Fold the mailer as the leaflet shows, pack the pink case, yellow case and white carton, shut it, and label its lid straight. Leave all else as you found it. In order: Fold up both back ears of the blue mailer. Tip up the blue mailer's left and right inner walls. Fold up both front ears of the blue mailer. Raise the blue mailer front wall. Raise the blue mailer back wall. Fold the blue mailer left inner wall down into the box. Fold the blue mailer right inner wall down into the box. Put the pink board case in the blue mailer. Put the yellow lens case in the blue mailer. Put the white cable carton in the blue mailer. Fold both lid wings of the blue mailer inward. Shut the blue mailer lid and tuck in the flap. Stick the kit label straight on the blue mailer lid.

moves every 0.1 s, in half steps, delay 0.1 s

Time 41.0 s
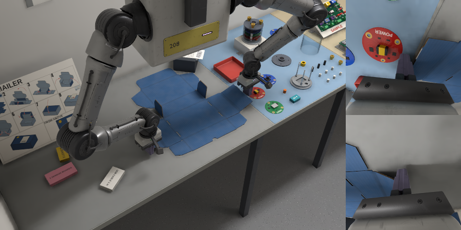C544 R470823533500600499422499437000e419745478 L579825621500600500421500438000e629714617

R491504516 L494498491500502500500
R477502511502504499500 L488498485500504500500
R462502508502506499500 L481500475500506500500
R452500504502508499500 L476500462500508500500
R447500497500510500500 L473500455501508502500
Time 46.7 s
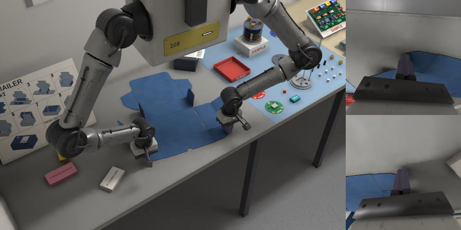C544 R463826523500600500408500460000e410739476 L546825561500600500410500456000e616741578

R478504543 L388498472500510500500
R491506527 L402500475500510500500
R500510511 L422504477
R504512500 L455514485500504500500
R504510500 L480522493
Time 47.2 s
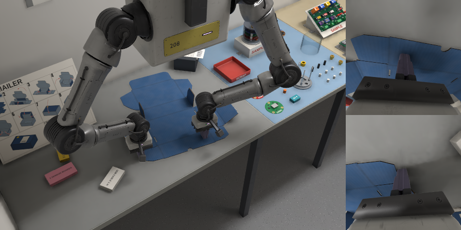C544 R460828529500600500407500462000e409741480 L524826555500600500408500462000e599752568

R508506503 L496518500
R512502504
R508500503
R507496502
R507490502
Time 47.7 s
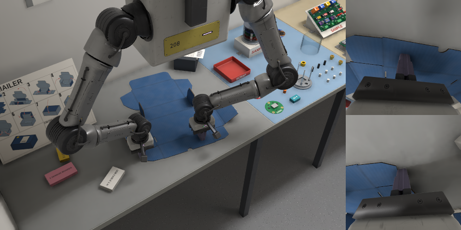C544 R461828529499600500407499462000e410742481 L523827554500600500407501462000e598752568

R507484502
R508480503e503496490
R510476504
R513468506
R517464506
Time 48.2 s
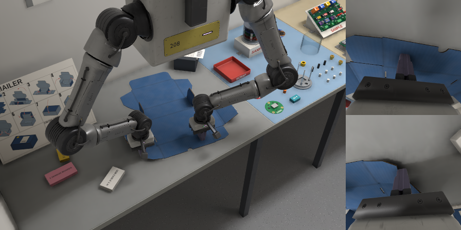C544 R462823530499600500408499462000e410741479 L523827554500600500407501462000e598752568

R523464510
R530464512
R541468516
R548476518
R556488523
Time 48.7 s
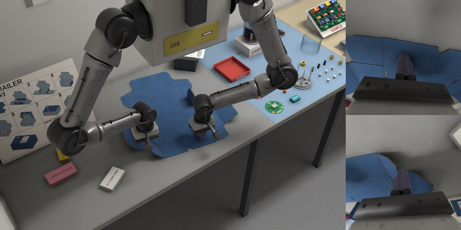C544 R469814533499600500408499462000e413742480 L523827554501600500407501462000e598752568

R559496524
R555500524
R556504521
R552514522
R547522520
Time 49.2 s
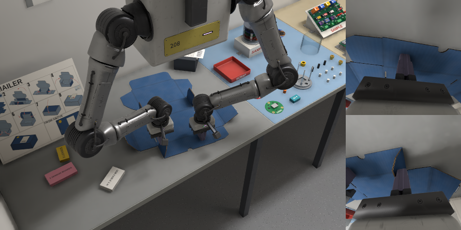C544 R484815539500600500407500462000e425751485 L523827554500600500407500462000e598752568

R539530517
R531534513
R521536509
R513536506
R508532503
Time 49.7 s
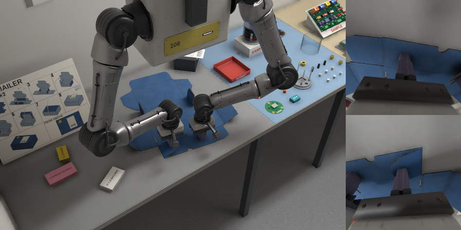C544 R491824542500600500407500462000e433755489 L523827554500600500407500462000e598752568

R503526501
R500518500
R500520500 L501508502
L511494506
L527482513
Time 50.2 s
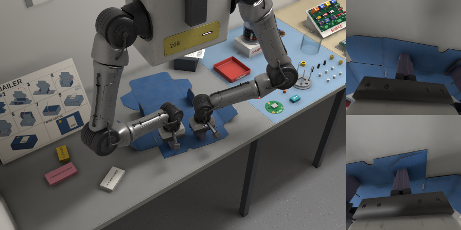C544 R492826542500600500407500462000e434755490 L523827555500600500407500462000e599752568

L559482524
L587494534
L609502543
L613502546e579442542
L593500538
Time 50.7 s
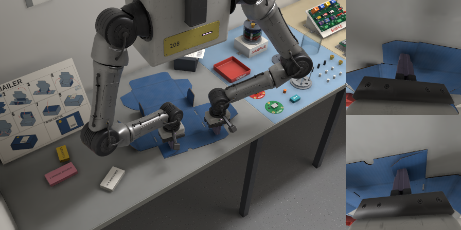C544 R492826542500600500407500462000e434755490 L545825563500600500407500462000e616741577

L567502527
L534502515
L513500506
hold
hold
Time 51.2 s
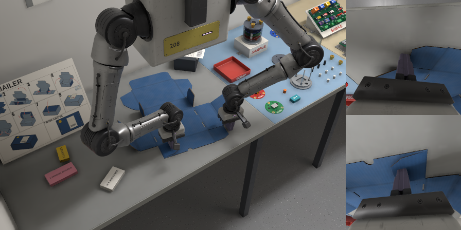C544 R492826542500600500407500462000e434755490 L553826567500600500407500462000e621736581

hold
hold
hold
L503500503
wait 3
R500514500 L503504503
R500512500 L501510504
R500510500 L501512504
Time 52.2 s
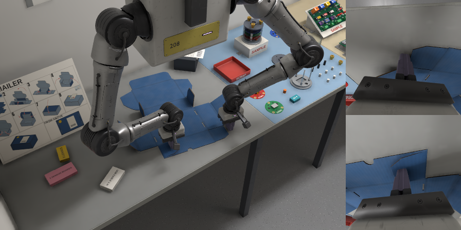C544 R492826542500600500407500462000e434755490 L554827567500600500407500462000e621736581

L498510501
L495506498
L490502497
L493498498
L497496499
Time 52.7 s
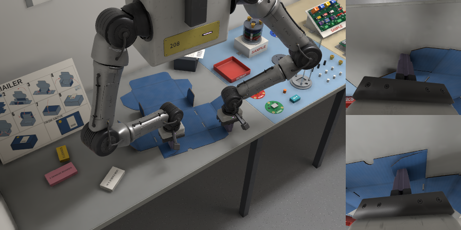C544 R492826542500600500407500462000e434755490 L552828567500600500407500462000e620738581

L500492500
L500486500
L499480498
L497476499
L492470497
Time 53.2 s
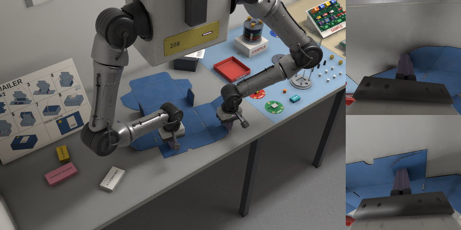C544 R492826542500600500407500462000e434755490 L552824567500600500407500462000e621736581

L488468496
L483466494
L479466491
L470470488
L462476485
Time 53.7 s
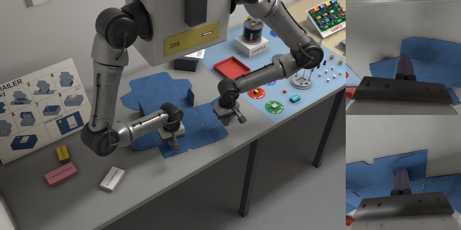C544 R492826542500600500407500462000e434755490 L547815564500600500407500462000e620737579

L452484482
L449492479
L444500479
L444506479
L449516479
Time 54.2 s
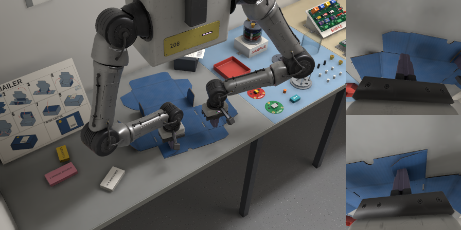C544 R492826542500600500407500462000e434755490 L533814559500600500407500462000e611745573

L454524482
L462530485
L468534489
L477538492
L485536495
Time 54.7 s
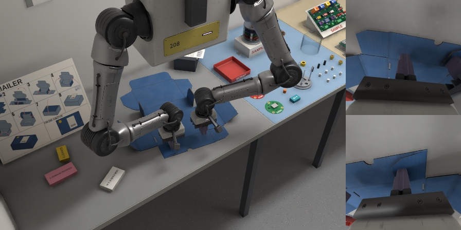C544 R492826542500600500407500462000e434755490 L523822555500600500407500462000e600751568

L495530498
L497526499
hold
hold
R503510497500498500500 L504500499500498500500
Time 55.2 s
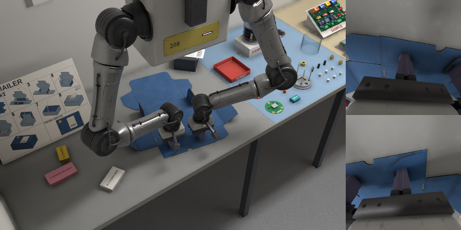C544 R492826542500600500407500462000e434755490 L522827554500600500407500462000e598752568

R507510491500496500500 L508500493
R514510481500494500500 L512500487500496500500
R520510470498494501500 L515500479499494498500
R520510464498494501500 L516500476499494498500
R516510466498494501500 L515500477500494500500
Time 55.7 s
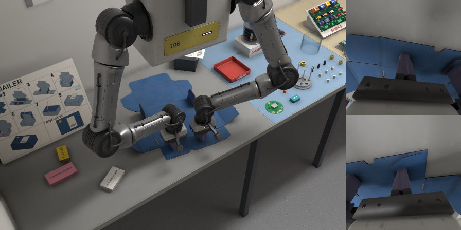C544 R495826539500600501409500458000e436755487 L524827551501600500409501459000e599752567

R513510469 L510500483500494500500
R509506475498496501500 L510494487
R501482480 L509470494
R490450485 L513442501
R476422484 L525420509
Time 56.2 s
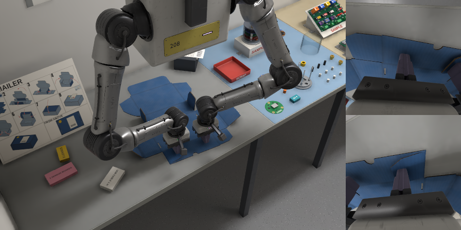C544 R496821534500600500410500455000e436753483 L527821549500600500410501456000e603749567

R466414479 L536414514
R466424473 L543424511
R471442475 L537442507
R483468483 L523468504
R493488494
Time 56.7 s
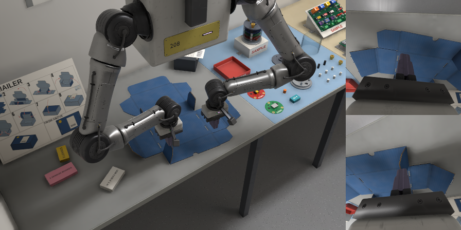C544 R489805528500600500410500456000e427747476 L536804551500600500410500456000e614742570

hold
hold
R500500500
hold
L497502499
hold
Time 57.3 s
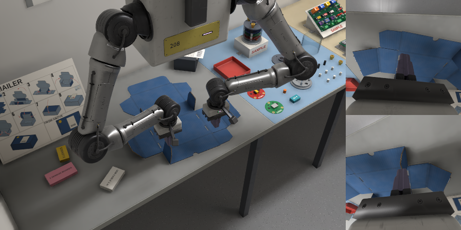C544 R489804528500600500410500456000e427747476 L536804551501600500410501456000e614742569

hold
hold
R503502497513500506536 L520512512
R506504493529502514500 L543526522
R512506491545502521500 L570540535
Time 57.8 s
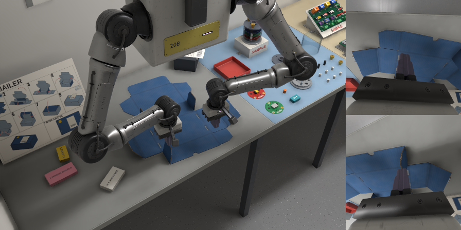C544 R489805528497600506410500456000e428746474 L538806552500600500410501456000e616741572

R513506489556502527500 L582550543499500503500
R511512485564500531500 L579560546e542460546
R510516481566500530500 L567564540
R505520481558502527500 L538566526
R499522487547502522500 L513562516
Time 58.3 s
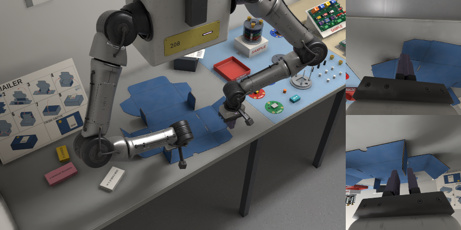C544 R492808524474581553410500456030e434743467 L556820562499600500410499456000e624733582

R487526505529500514500 L497546508
R478530521513500506500 L498530501
R474532527 L497514499
R477530524
R484518515501500502500
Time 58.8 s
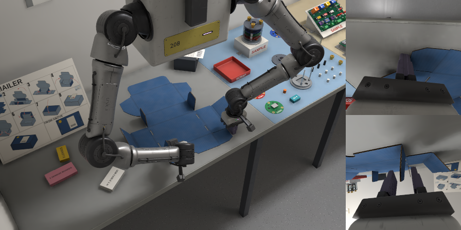C544 R488815527468567567410500457036e435746470 L556828563499600500410499456000e621736582

R494506507
R497500499500500500500
R497500499
hold
hold
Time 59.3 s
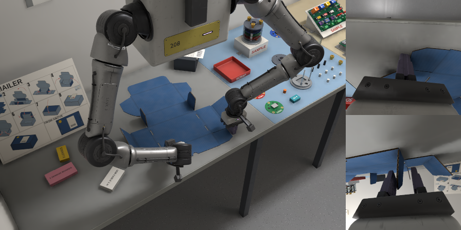C544 R487817528468567567410500457036e435746471 L556828563500600500410500456000e621736582

R497500499500500500464
R495500498
hold
hold
hold
hold
